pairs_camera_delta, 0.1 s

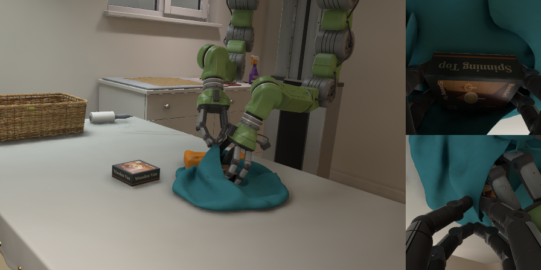R 30 17 1093, 0 97 -24, 99 4 16, 0, tips 19 -7 147, 18 7 149, -18 4 147, -18 -5 147. L 60 109 1097, -45 89 8, 32 25 -91, 86, tips 18 52 147, 18 -50 146, -18 -51 147, -18 51 146. Camera 1123, 7 -97 -23

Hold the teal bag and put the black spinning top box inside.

R: position x=+0 y=+0 z=+0 rotation rx=+0.0 ry=+0.0 rz=+0.1 thumb thumb_x=-1 thumb_y=+30 thumb_z=-19 index index_x=+0 index_y=-43 index_z=-32 middle middle_x=+0 middle_y=-39 middle_z=-30 ring ring_x=+0 ring_y=+39 ring_z=-30 | L: position x=-2 y=+0 z=-1 rotation rx=+0.0 ry=-0.1 rz=+0.2 grip=-15 thumb thumb_x=+0 thumb_y=-22 thumb_z=-1 index index_x=+0 index_y=+33 index_z=-4 middle middle_x=+0 middle_y=+33 middle_z=-4 ring ring_x=+0 ring_y=-33 ring_z=-4
